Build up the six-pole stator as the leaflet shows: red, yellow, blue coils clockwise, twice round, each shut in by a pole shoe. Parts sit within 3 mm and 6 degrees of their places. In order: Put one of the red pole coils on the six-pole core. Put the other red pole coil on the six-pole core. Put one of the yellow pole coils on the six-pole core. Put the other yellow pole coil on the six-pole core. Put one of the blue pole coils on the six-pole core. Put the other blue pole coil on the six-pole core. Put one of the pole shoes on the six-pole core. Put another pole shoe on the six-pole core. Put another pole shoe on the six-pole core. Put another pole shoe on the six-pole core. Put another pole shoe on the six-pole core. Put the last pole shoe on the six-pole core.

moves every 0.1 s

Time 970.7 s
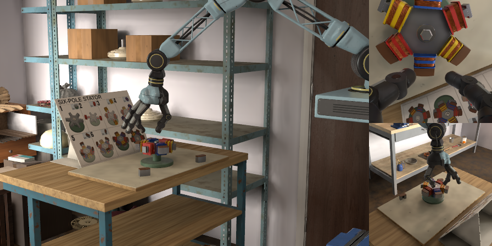C510 R465592764488599509409493460044t500465675i530606671m500533678r470606671e565458742

R497495448497500498500t500496500i500519488r500519488
R497500444497500498500t500497500i500513490r500513490
R497500444496500498500i500508493r500508493
R498500445496500498500i500505496r500505496
R497500445496500498500i500503497r500503497
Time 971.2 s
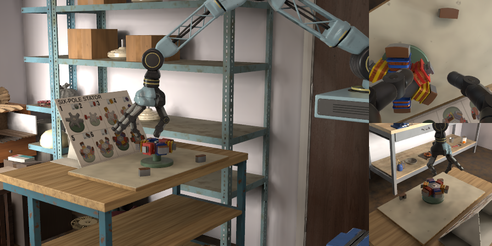C510 R464592733491600503408493460051t500462675i530624658m500536678r470622660e565457730

R497502444496500498500r500505496e495506476
R497507448496500498500i500501499
R498524461
R500541477498500499500
R500542491
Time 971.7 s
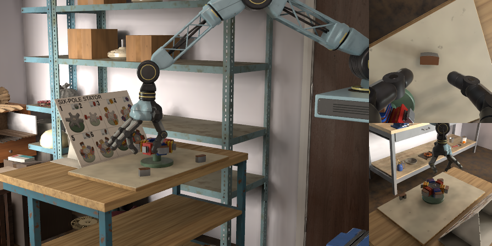C510 R463602713495600498408494461051t500462675i530625657m500536678r470625657e560465720

R500531498
R501515501
R501505501
hold
hold
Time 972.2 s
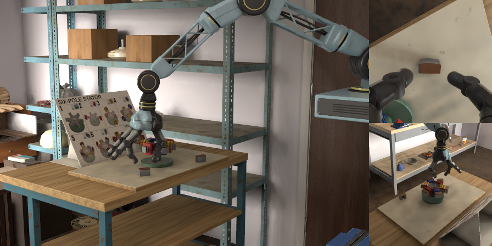C510 R463610712494600498408494461051t500462675i530625657m500536678r470625657e557470720

R500509500
R500520501t500501500m500499500
R500523501t500504500m500496500
R500517501t500508500m500492500
R501508500t500502500m500499500
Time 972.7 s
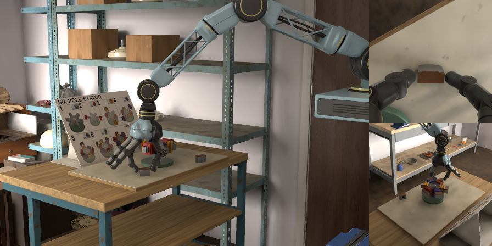C510 R463619713495600497408494461041t500467675i530625657m500531678r470625657e555476720

Rt500505499i500497502m500492498r500498502
R500501500t500512497i500493506m500481495r500494505
Rt500519494i500493506m500471490r500493506
Rt500520494i500492506m500472490r500492506
Rt500521493i500492506m500472489r500492506
